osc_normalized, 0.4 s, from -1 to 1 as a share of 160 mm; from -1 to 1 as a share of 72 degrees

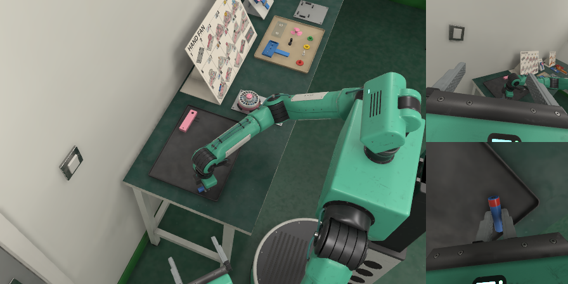R 555 25 23, 0 -1 -100, -79 61 0, 17. L 417 418 475, 73 -68 -7, -67 -73 13, 110. Base. Camera 252 718 1526, 20 -50 -84, -92 -38 1

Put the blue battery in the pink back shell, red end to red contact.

[-0.010, -0.040, 0.369, -0.001, -0.002, 0.017, 1.00, 0.000, 0.000, 0.000, 0.000, 0.000, 0.000, -1.00, 0.000, 0.000, 0.000]
